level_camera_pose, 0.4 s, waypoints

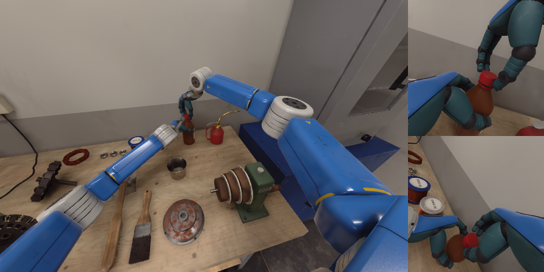R -87 336 616, 0 100 0, -64 0 77, 41, tips 15 19 124, 22 75 125, 4 74 126. L -86 415 616, 66 53 54, 63 0 -77, 58, tips 15 -10 124, 21 -83 125, 4 -85 125. Base. Camera 1412, 0 61 80, 100 0 0
R478584404500600500436500577041t500500500i500500500m500500500 L479604404566553554563500423058t500500500i500500500m500500500 B500500500

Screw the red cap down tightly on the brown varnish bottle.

R478584404500600501437499578038t500503500i500497500m500496500 L478604404565553554563500423044t502467493i499522497m500513498
